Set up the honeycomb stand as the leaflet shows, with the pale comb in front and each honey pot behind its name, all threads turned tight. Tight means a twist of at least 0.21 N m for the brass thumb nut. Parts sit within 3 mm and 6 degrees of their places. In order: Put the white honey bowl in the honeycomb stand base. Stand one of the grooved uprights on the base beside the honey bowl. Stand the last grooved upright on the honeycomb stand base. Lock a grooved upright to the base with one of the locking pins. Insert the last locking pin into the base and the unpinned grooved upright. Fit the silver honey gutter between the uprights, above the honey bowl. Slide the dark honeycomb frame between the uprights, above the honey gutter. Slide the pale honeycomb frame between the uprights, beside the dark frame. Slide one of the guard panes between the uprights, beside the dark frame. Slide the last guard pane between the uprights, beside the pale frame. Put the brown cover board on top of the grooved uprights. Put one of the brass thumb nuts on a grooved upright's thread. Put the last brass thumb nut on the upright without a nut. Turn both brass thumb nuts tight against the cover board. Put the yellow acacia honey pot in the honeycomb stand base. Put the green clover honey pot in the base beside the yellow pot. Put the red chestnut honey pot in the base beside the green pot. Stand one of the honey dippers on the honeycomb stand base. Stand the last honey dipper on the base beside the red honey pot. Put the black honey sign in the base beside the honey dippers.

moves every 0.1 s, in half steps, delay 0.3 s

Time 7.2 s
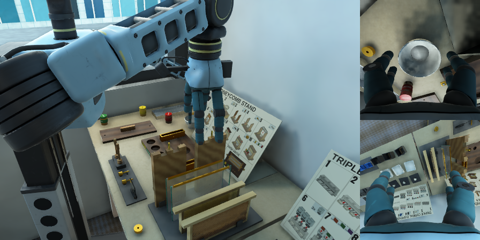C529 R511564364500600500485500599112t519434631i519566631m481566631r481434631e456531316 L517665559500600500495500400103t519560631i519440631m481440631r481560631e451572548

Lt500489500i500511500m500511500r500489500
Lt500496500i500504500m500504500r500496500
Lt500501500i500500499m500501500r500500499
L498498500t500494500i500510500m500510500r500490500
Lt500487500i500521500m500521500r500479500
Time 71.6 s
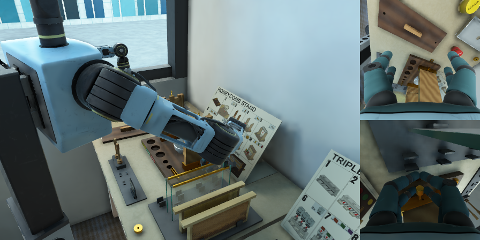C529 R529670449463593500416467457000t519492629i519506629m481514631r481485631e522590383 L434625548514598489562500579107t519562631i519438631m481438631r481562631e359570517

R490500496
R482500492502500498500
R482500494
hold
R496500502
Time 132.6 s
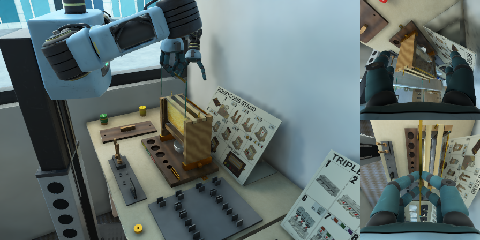C529 R492576487498600506589499546000t519495630i519508631m481507631r481494630e499517407 L514605557492586450599500484112t519566631i519434631m481434631r481566632e442550575

R498510498t500520488i500466475
R498508496
R500508494
R500506492
R502504488
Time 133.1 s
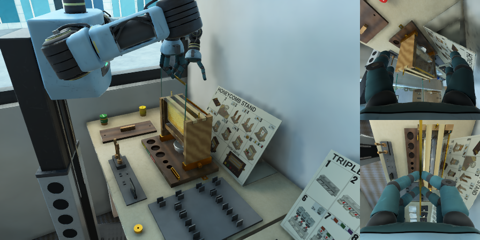C529 R492579487498600506589499546000t519494630i519508631m481507631r481494630e499517407 L514605558492586450599500484112t519566631i519434631m481434631r481566632e443550575

R504502486
R502504488
R500506494498500498500
R498508498496500498500
R496510502
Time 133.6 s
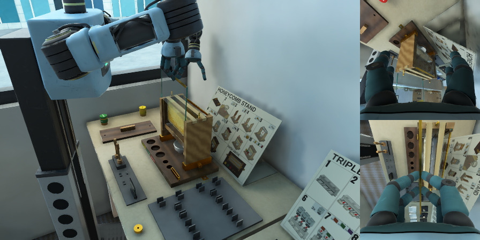C529 R493580485498600506589499546000t519494630i519507631m481507631r481494631e499518406 L514605558492586450599500484112t519566631i519434631m481434631r481566632e443550575

R494512502496500496500
R494516504496500496500
R492520506494500496500
R492526510
R492522508
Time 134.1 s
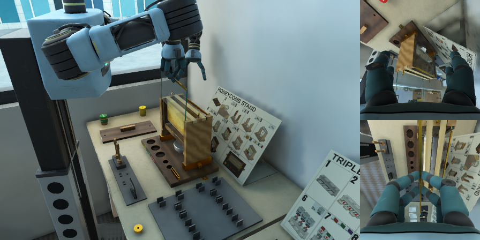C529 R493582486500600505589498546000t519494630i519507630m481507631r481494631e499518407 L514605557492586450599500484112t519566631i519434631m481434631r481566632e443550575

hold
hold
R496504498
hold
R498500498
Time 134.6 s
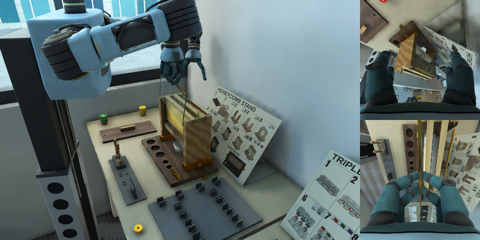C529 R492586487500600503589499546000t519494630i519507630m481507631r481494631e499520410 L514605557492586450599500484112t519566631i519434631m481434631r481566632e443550575

R498490498
R498476498496500498500
R498462498
R496456498494500498500
R494456498490500494500
R494462500482502492500
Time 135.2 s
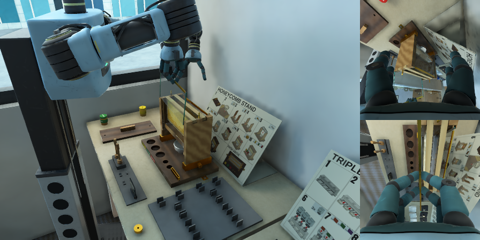C529 R492583487500600503589499546000t519494630i519507630m481507631r481494630e499519410 L514605558492586450599500484112t519566631i519434631m481434631r481566632e443550575

R494474502478502490500
R494488504478502490500t500520489i500467477m500467476r500531477
R496502502
R498512500
R498512496
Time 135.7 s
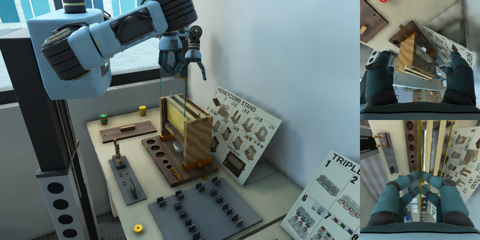C529 R491576488505600492589500545000t519494630i519507630m481507630r481494630e496514415 L514605557492586450599500484112t519566631i519434631m481434631r481566632e442550575

hold
hold
hold
hold
R498500500
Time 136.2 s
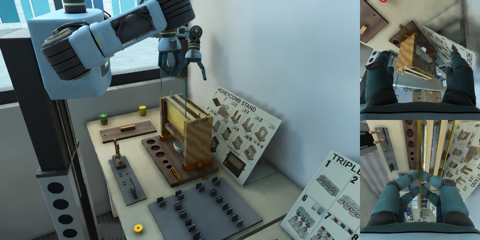C529 R491578488507599488589500545000t519494630i519507630m481507631r481494630e494514419 L514605557492586450599500484112t519566631i519434631m481434631r481566632e443550575

R498502500
R498504500
R498504498
R498506498
R496506496
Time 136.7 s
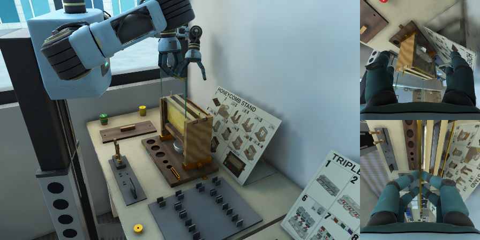C529 R491578488507599488589500545000t519494630i519507630m481507631r481494630e494515419 L514605558492586450599500484112t519566631i519434631m481434631r481566632e443550575

R496508496
R498506496
R498506496
R498504496
R498504494
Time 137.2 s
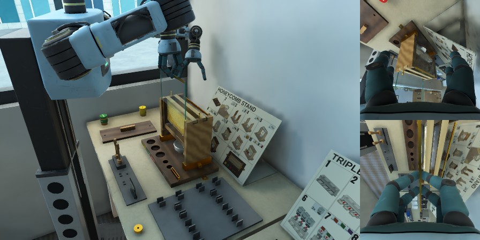C529 R491580488507599488589499545000t519494630i519507630m481507631r481494630e495515419 L514605558492586450599500484112t519566631i519434631m481434631r481566632e443550575

R500504494
R500506494502500500500
R500508494
R498510494t499520490m500466475
R498512494502500500500
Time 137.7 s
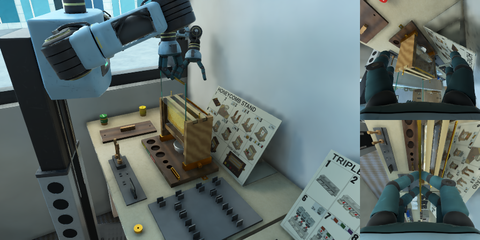C529 R491581488507599488589499545000t519494630i519507630m481507631r481494630e495516419 L514605558492586450599500484112t519566631i519434631m481434631r481566632e443550575

R498510496
hold
hold
hold
hold
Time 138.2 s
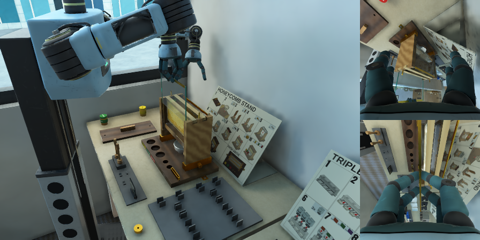C529 R491584488507599489589499545000t518494631i519507630m481507630r481494630e496517418 L514605557492586450599500484112t519566631i519434631m481434631r481566632e443550575

hold
R498498496
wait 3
R496498498
R496498500
R496500502
R496504500
R496508498
hold
R498504496
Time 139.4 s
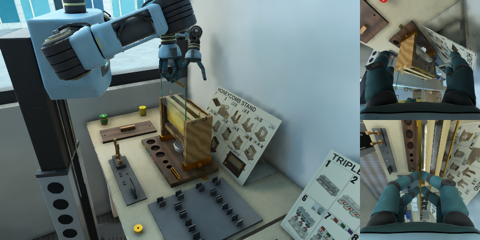C529 R491584488507599489589499545000t518494631i519507630m481507630r481494630e496517419 L514605557492586450599500484112t519566631i519434631m481434631r481566632e443550575

hold
hold
R498498498
hold
R496498500
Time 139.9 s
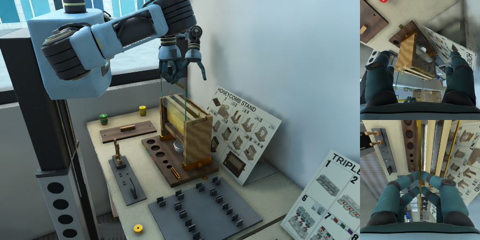C529 R491585488507599489589499545000t518494631i519507630m481507630r481494630e496518419 L514605557492586450599500484112t519566631i519434631m481434631r481566632e443550575

R496500500
R496506500
R496510500
R498508498
R498504498
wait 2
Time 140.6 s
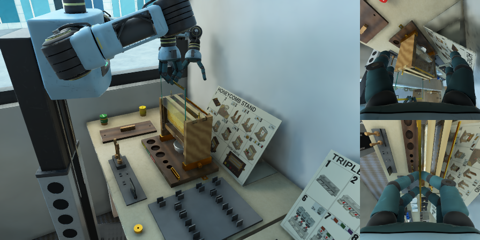C529 R491587489507599489589499545000t518494631i519507630m481507630r481494630e496519420 L514605558492586450599500484112t519566631i519434631m481434631r481566632e443550575

hold
R498508496
R498518496
R498536496
R498550494e502518506
R498566494502500502500e504526508
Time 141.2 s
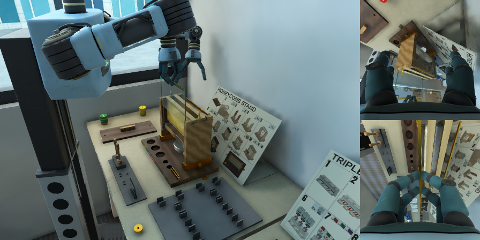C529 R491588489507599489589499545000t518494631i519507630m481507630r481494630e496519420 L514605557492586450599500484112t519566631i519434631m481434631r481566632e443550575

R500576494
R500582496
R498582496
R498574496
R498560496
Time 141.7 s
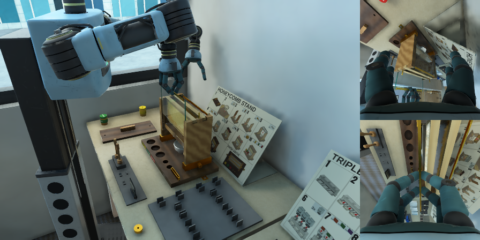C529 R491599488506599489589500545000t518494631i519507630m481507630r481494630e497523421 L514605558492586450599500484112t519566631i519434631m481434631r481566632e443550575

R498546496
R498532498
R498522496t501520489i500468477m500466474
R498514496
hold
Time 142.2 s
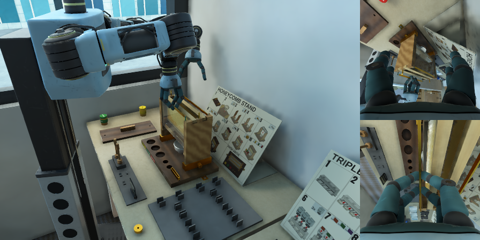C529 R491615488506599489589500545000t518494631i519507630m481507630r481494630e497532423 L514605558492586450599500484112t519566631i519434631m481434631r481566632e442550575

R498504498
hold
hold
hold
Rt500510495i500482490m500481489r500518490 L482490490506492500500t500488500i500512500m500512500r500488500
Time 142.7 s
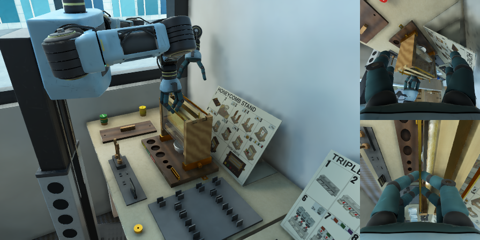C529 R491618488506599490589499545000t519494631i519507630m481507630r481494630e497533423 L514605557492586450599500484112t519566631i519434631m481434631r481566632e443550575

Rt500501500i500501500m500501500r500501500 L462484482514484498500
R496502496t500498500i500502500m500502500r500498500 L444488468520476498500t500489499i500510499m500510499r500490499
Rt500496500i500504500m500504500r500496500 L436500458524470498500t500490499i500510499m500509499r500491499
R496500496t500492500i500507500m500505500r500493500 L436512450526466500500t500488500i500511499m500510499r500490499
R498498496t500497500i500503500m500501500r500498500 L440516448528466502500t500487500i500512500m500511500r500489500
R498484494500502502500t500489500i500515500m500511500r500489500 L442520448528464504500t500487500i500512500m500512500r500489500
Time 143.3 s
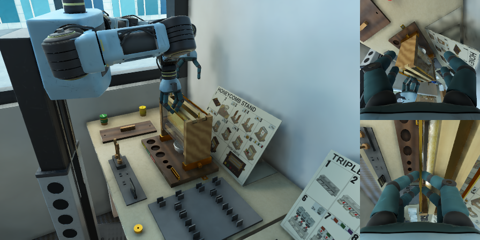C529 R491618488506599490589499545000t519492631i519509631m481511631r481492631e497533423 L508604554497590458600500493091t519553631i519446631m481446631r481554632e435548578

R502468486500506502500i500516500m500509500r500490500 L444522450528464504500t500488500i500512500m500512500r500488500
R510456458500514500500i500517500m500507500 L444522450528464506500t500488500i500512500m500512500r500489500
R520454428500524500500i500513501 L442524448528466508500t500488500i500512500m500512500r500488500
R525458402502532500500i500503501 L442530448526466510500t500495500i500512500m500512500r500488500
R527464392502540502500i500496501 L446536448524468510500t500495500i500506500m500511500r500489500
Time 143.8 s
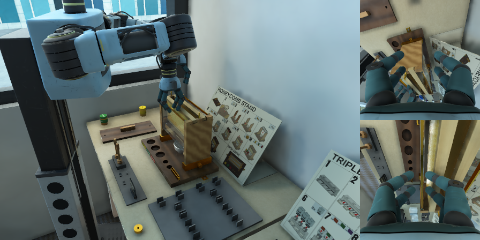C529 R491615487505599490590499543025t519480631i519521630m481520631r481481631e497532422 L496608545505597478598500520054t519533631i519463631m481462631r481538631e422544581

R525470392504544502500i500494500 L456542458520474508500i500505500m500505500r500494500
R523478398504546502500i500495500e501474398 L466542468516480508500i500503499m500503499r500497499
R521488402504546502500e495478402 L480530482t500492498i500513497m500511497r500489497
R521498404502546502500 Lt500498499i500504499m500504499r500496499
R523506406502546502500 Lt500501501i500500501m500499501r500501501
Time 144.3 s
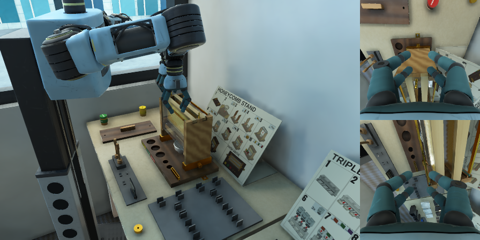C529 R497606465503600492599499515029t519478631i519524631m481522631r481478631e501523398 L484617535501600498590500543031t519523631i519476631m481476631r481523631e423546580

R523514406504546500500
R523524408504546500500 Lt500502501i500497501r500503501
R525534408504546500500
R527544408504546500500
R531552408504544498500
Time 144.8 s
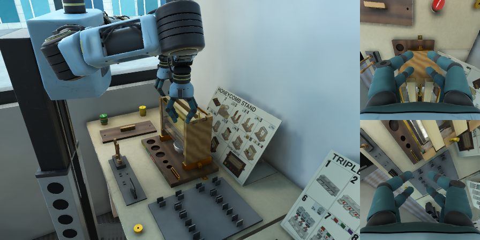C529 R502608445500600496598499481028t519478631i519522631m481522631r481478631e498522377 L483619534500600500589500545027t519522631i519479631m481478631r481521631e424548580

R533560406504542496500
R533562408504536496500e466548426
R527556420502526498500 L502500492
R520542438 L504500486
R512524464500506498500e486524478 L504500486
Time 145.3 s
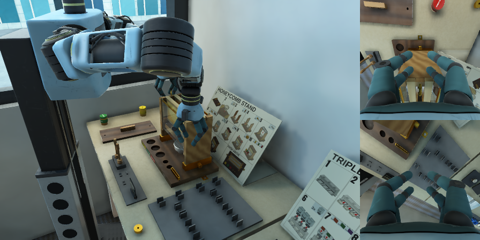C529 R509618427500600499588500453028t519478631i519522631m481522631r481478631e494527363 L483619534500600500589500545028t519522631i519478631m481478631r481522631e424548580

R504510484
R500502496
hold
hold
hold
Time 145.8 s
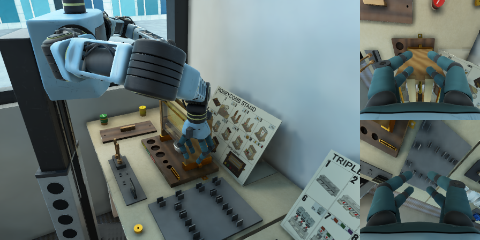C529 R513625417500600500584500445028t519478631i519522631m481522631r481478631e489534354 L484619532500600500589500545028t519522631i519478631m481478631r481522631e426549580

hold
R498500502
hold
hold
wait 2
R504486514500490500500
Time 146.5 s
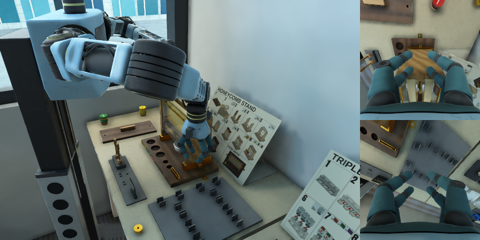C529 R512625417501600500584499445028t519478631i519522631m481522631r481478631e489534354 L484619532500600500589500545028t519522631i519478631m481478631r481522631e426549580

R510474534500476500500
R520464562500452500500
R525464582500432500500
R529466596500416500500
R531470600500408500500
R531474600500408500500
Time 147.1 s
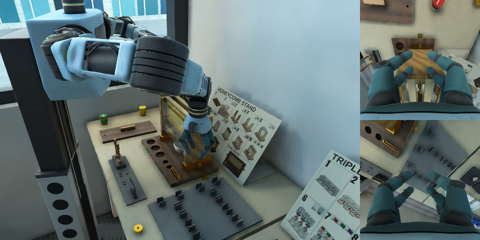C529 R514622422500600500590500456028t519478631i519522631m481522631r481478631e491533358 L484619532500600500589500545028t519522631i519478631m481478631r481522631e426549580

R529482596500414500500
R525500582502428500500e525510584
R518514566502444500500
R508518548502464498500 L498498498
R500514534502480498500
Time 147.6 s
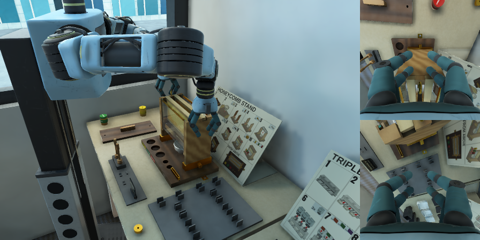C529 R521616444500600499598500520028t519478631i519522631m481522631r481478631e500532376 L484619532500600500589500545028t519522631i519478631m481478631r481522631e426549580

R496506518
R496502506
hold
hold
hold
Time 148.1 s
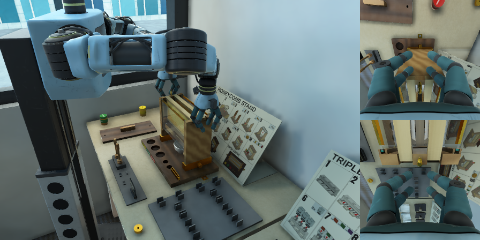C529 R524619455500600500589500546028t519478631i519522631m481522631r481478631e502535387 L484619532500600500589500545028t519522631i519478631m481478631r481522631e426549580

hold
hold
R498500496
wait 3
R496498502 L500498494
R494498506 L502498490
R492498510 L506498486
R490500510 L506500484
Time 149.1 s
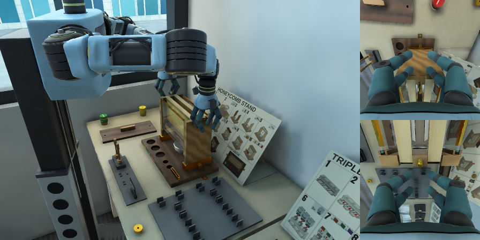C529 R523619455500600500589500546028t519478631i519522631m481522631r481478631e502535387 L484619532500600500589500545028t519522631i519478631m481478631r481522631e426549580

R490500510 L506500484
R490500510 L504500486
L502498490
L500498492
hold
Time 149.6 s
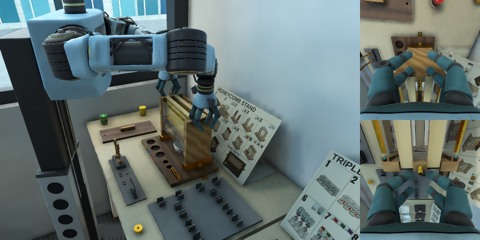C529 R522619457500600500589500546028t519478631i519522631m481522631r481478631e503535389 L485619530500600500589500545028t519522631i519478631m481478631r481522631e429550579

R498498498t499500500 L498498498
R502498492 L494498504
R504498484t500499500 L492498510
R508500478 L488498514
R508500478 L488498516
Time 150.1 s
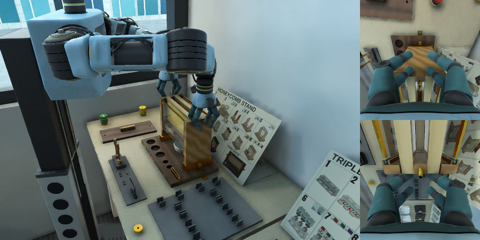C529 R522619458500600500589500546028t518478631i519522631m481522631r481478631e503535389 L485619529500600500589500545028t519522631i519478631m481478631r481522631e429550579

hold
Rt500501500
L498500500
hold
hold
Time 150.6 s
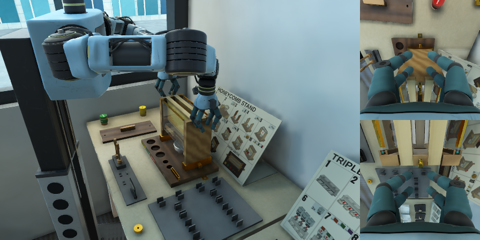C529 R523619455500600500589500546028t519477631i519522631m481522631r481478631e502535387 L484619532500600500589500545028t519522631i519478631m481478631r481522631e426549580

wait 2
Le496518498
Le492530496
Le488546492
Le488548490
Le486552488
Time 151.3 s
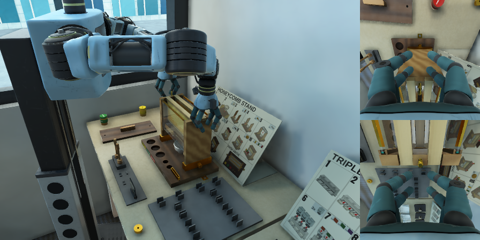C529 R523619455500600500589500546027t519478631i519522631m481522631r481478631e502535387 L484619532500600500589500545028t519522631i519478631m481478631r481522631e425551579

Le486558484
Le484568478
Le482580470
Le482590458
Le482600446
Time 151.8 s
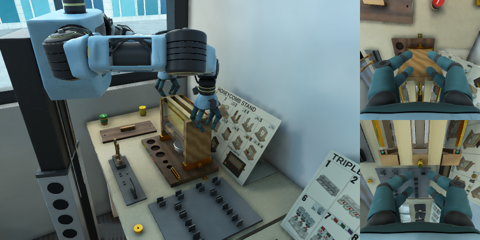C529 R523619455500600500589500546027t519478631i519522631m481522631r481478631e502535387 L484619532500600500589500545028t519522631i519478631m481478631r481522631e422562577

Le484606432
L498500498502498500500e490586438
Le496552458
hold
hold
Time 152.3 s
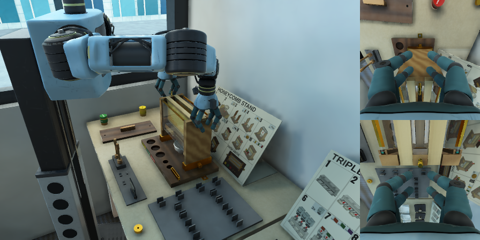C529 R523619455500600500589500546027t519478631i519522631m481522631r481478631e502535387 L484619532500600499589501545028t519522631i519478631m481478631r481522631e417581566

hold
R494486484 L492478510500500498500t500504500i500496500m500496500r500504500e496480518
R488476468 L480458524498502498500e484452540
R482480442 L460442554496506498500e452398568
R476496424 L442438574494512498500e424376566
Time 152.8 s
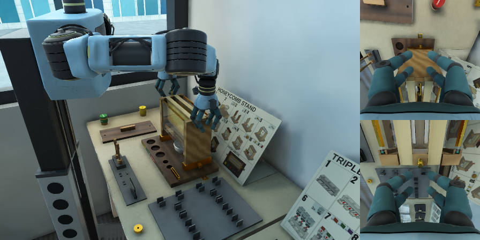C529 R523619455500600500589500546027t519478631i519522631m481522631r481478631e502535387 L484619532500600500589500546028t519522631i519478631m481478631r481522631e417584564

R469516400 L429448582492528498500e394420531
R465530380 L415466583492544496500e382480483
R463536372 L402498573492558498500e376512453
R465538378 L396528557492566500500e380512441
R469532400 L394566531492578502500e394508435
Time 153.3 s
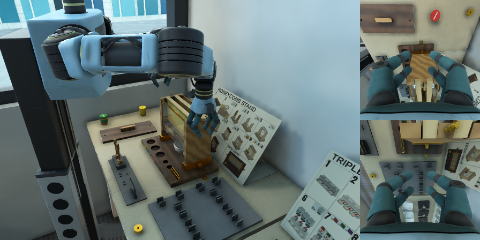C529 R519618440501600500589499546027t519478631i519522631m481522631r481478631e499532375 L474608546502600495593500537036t519526631i519474631m481474631r481526631e405567574

R478524428 L396596509490592502500e408504435
R486514458 L400620489490602504500e428494448
R494506480 L408630477488606506500e450506452
L418638469490604508500e470514462
R500500498 L426640464490602508500e490510482
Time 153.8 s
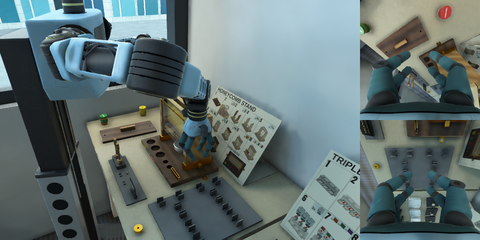C529 R513625418500600501589499546027t519478631i519522631m481522631r481478631e489534354 L451622553497599486596499474036t519526631i519474631m481474631r481526631e376570559

L432638464492592508500
L438632468494578506500
L452608478496556504500
L466582486498538502500
L482548494500520502500
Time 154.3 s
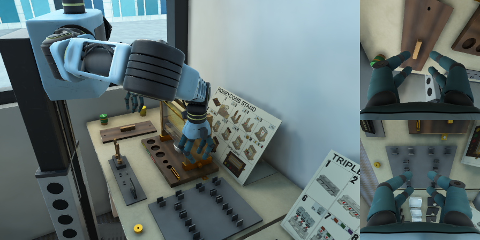C529 R513625417500600500589500546027t519478631i519522631m481522631r481478631e488534354 L436649547481597487559500419036t519526631i519474631m481474631r481526631e373571555

L490522496
hold
hold
hold
hold
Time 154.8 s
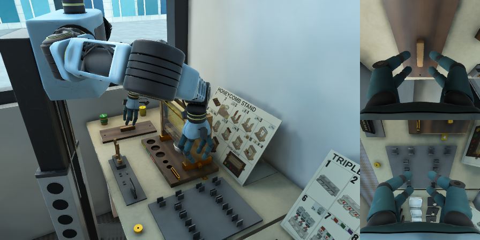C529 R513625417500600500589500546027t519478631i519522631m481522631r481478631e488534354 L430663545476597490539501408036t519526631i519474631m481474631r481526631e377572558

hold
L500500500
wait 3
L494518498
L488536496
L484550494e502522484
L486548494t500493500i500506500m500506500r500494500e502522482
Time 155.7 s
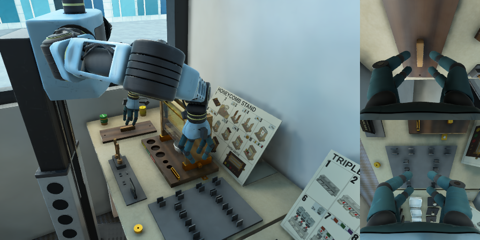C529 R513625417500600500589500546027t519478631i519522631m481522631r481478631e489534354 L430663545476597490540501408036t519526631i519474631m481474631r481526631e377573558

L490534494t500487500i500512500m500513500r500488500
L494518496500500498500t500487500i500512500r500488500
L496508498t500494500i500507500m500506500r500494500
Lt500496500i500505500m500505500r500494500
Lt500495498i500507498m500508497r500494498
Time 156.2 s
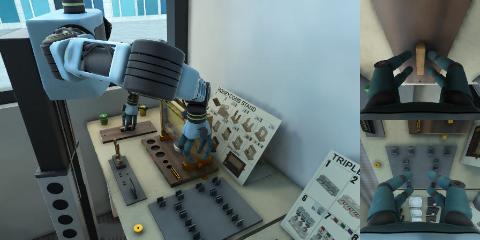C529 R513625417500600500589500546027t519478631i519522631m481522631r481478631e489534354 L428672544476597490540501408024t519519632i519479631m481479631r481521631e378576555

Lt500488495i500517493m500518492r500485493
Lt500484492i500523488m500524487r500478488
Lt500486494i500521490m500521490r500480490
Lm500521490
Lt500485493i500522489m500523488r500479489
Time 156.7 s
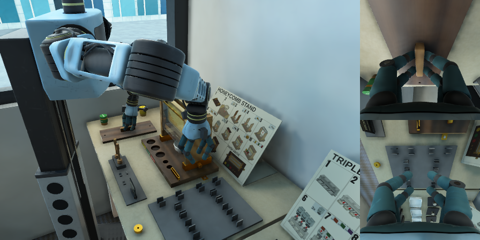C529 R513625417500600500589500546027t519478631i519522631m481522631r481478631e489534354 L428673544477597490540500408010t519512631i519486631m481486631r481513631e378576555

Lr500478489
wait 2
L500478504500498500500t500484493i500523488m500524487r500477488
L506454510500494500500
L524418524500488500500
L542392534500482500500t500489496i500516493m500517492r500484493e500474520
L564378544500476500500t500488495i500519491m500520491r500482491
L576372548498470502500t500486494i500521490m500522489r500480490
L586372545498466502500t500484493i500523489m500524488r500477489
